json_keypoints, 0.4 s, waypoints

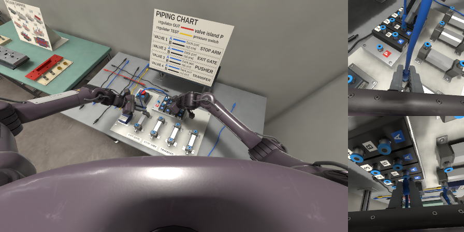R 532 25 925, 40 50 -77, -79 62 -1, 11. L 507 179 920, 9 -74 -67, -99 -12 0, 11. Base. Head 0 62. Camera 118 1 1564, 47 0 -88, 0 -100 0
{"right": {"points": [483.9, -35.1, 1017.2, 544.7, 15.5, 925.5, 519.9, 34.9, 925.2]}, "left": {"points": [496.3, 268.0, 1000.0, 491.3, 177.2, 920.1, 522.2, 180.9, 920.1]}, "base": [0.0, 0.0, 0.000], "head": [0.001, 1.081]}

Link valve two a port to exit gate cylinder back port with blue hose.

{"right": {"points": [484.9, -34.4, 1013.8, 541.1, 19.5, 921.9, 525.1, 31.9, 921.7]}, "left": {"points": [495.7, 267.4, 985.9, 495.7, 177.5, 905.8, 515.9, 179.8, 905.8]}, "base": [0.0, -0.1, 0.000], "head": [-0.001, 1.082]}
